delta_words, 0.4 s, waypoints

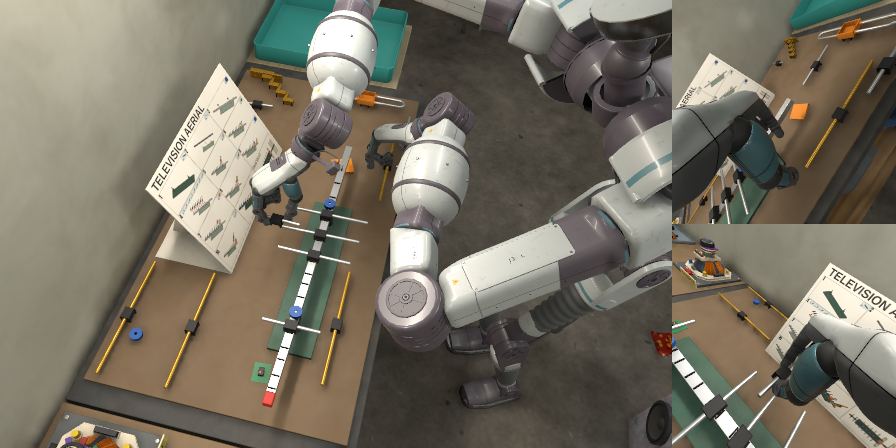R -90 977 739, 3 98 -17, -99 0 -16, 14, tips 22 34 153, 23 81 155, 9 56 79. L 167 998 910, -13 97 -18, 79 -1 -61, 39, tips 21 -17 153, 21 -98 154, 9 -54 93. Base. Camera 1119, 4 80 59, 100 -5 0

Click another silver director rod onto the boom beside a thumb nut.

R right 3 up 8 near 100 ccw 1 close 14t506543482i508458481m500500499 L right 39 down 9 away 91 tipnear 2 cw 12 tipleft 2t500500500i500500500m500500500 B500500500
